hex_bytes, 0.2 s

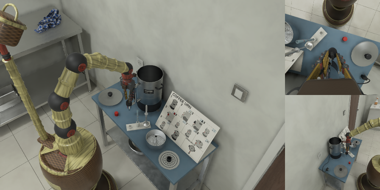R -102 1366 1286, 0 100 0, -85 0 53, 29. Base. Camera 1557, 0 72 69, 100 0 0

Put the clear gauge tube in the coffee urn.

800800800800800800C73800800800
